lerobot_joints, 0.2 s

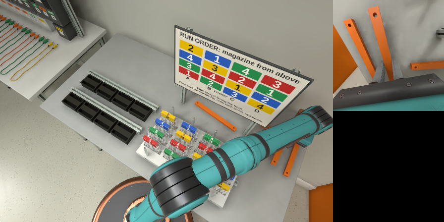R joints 28 13 95 0 73 -29, 691 -334 40, 0 1 -100, -1 100 1, 19. Base. Camera 154 -116 905, 37 31 -88, 59 -81 -3
{"j1.pos": 28.1, "j2.pos": 12.7, "j3.pos": 94.9, "j4.pos": 0.4, "j5.pos": 72.6, "j6.pos": -28.6, "grip.pos": 17, "forward.pos": 0.0, "left.pos": 0.0, "turn_left.pos": 0.0}

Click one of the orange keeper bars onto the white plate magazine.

{"j1.pos": 29.2, "j2.pos": 7.5, "j3.pos": 96.8, "j4.pos": 2.6, "j5.pos": 76.8, "j6.pos": -29.0, "grip.pos": 0, "forward.pos": 0.0, "left.pos": 0.0, "turn_left.pos": 0.0}
